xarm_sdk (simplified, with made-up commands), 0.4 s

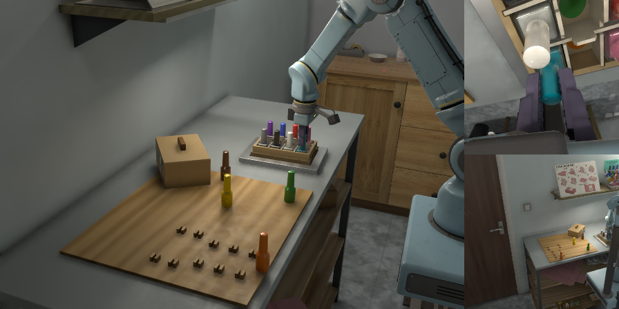R 499 -197 79, -1 0 -100, -6 -100 0, 16. Base. Camera 186 1133 634, 34 -85 -41, -93 -37 2
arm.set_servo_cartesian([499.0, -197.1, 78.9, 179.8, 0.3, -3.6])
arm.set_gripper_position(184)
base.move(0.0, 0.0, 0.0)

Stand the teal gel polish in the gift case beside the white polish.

arm.set_servo_cartesian([499.1, -197.4, 78.7, 179.7, 0.3, -3.6])
arm.set_gripper_position(366)
base.move(0.0, 0.1, 0.0)
